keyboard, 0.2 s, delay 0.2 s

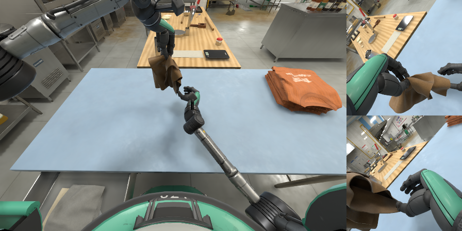R 47 387 450, -57 21 79, 81 1 58, 27, tips 15 26 125, 21 68 126, 4 68 125, -12 68 122, -28 71 110. L -25 227 479, 0 100 0, -46 0 -89, 0, tips 15 -43 123, 21 -58 125, 4 -58 125, -13 -53 122, -28 -54 109. Base. Head 0 48. Camera 1334, 0 80 61, 100 0 0

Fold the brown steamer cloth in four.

R> a5 f2 w7 x1 L> x1
